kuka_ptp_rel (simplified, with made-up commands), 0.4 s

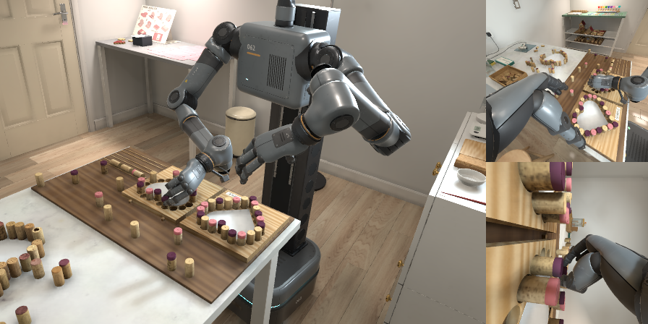R joints 36 21 -77 89 -32 -74 40, 567 24 60, 64 -51 -58, 72 67 20, 8, tips 16 29 123, 25 60 125, 6 45 64, -14 43 56. L joints 22 60 8 101 99 -97 3, 512 328 282, -36 -36 -86, -82 57 10, 96, tips 17 13 122, 29 -106 123, 6 -107 125, -18 -107 121. Torso joints 630. Base. Camera 1107 771 675, -67 -58 -47, -68 74 6

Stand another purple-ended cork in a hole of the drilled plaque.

R: PTP_REL {A1 0.09, A2 0.05, A3 0.21, A4 0.46, A5 0.22, A6 -0.25, A7 -0.42}
R: GRIP(11.7)
R: SET_thumb({thumb_x -1.9, thumb_y -7.4, thumb_z 1.1})
R: SET_index({index_x 0.1, index_y 8.1, index_z 1.5})
